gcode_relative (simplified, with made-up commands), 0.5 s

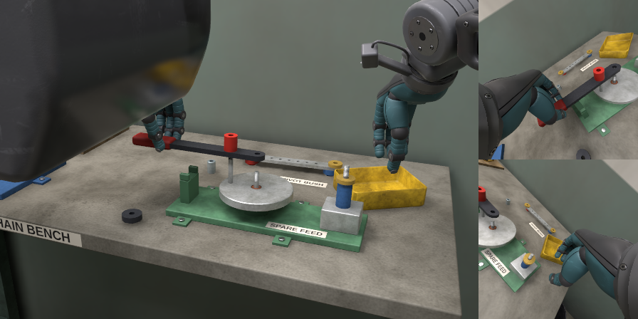R 475 -257 125, 0 0 -100, 95 30 0, 38, tips 15 21 124, 21 73 125, 4 74 125, -12 74 121. L 456 86 111, 0 -13 -99, -99 14 -2, 20, tips 15 -29 124, 20 -65 125, 2 -62 125, -13 -60 121. Base. Camera -218 -278 383, 87 31 -38, 34 -94 1

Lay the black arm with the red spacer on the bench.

T1 G91 G1 X0.0 Y0.0 Z0.0 A0.0 B0.0 C0.0 S38.0
T2 G91 G1 X13.4 Y21.0 Z26.6 A-0.7 B-0.1 C-0.1 S5.2
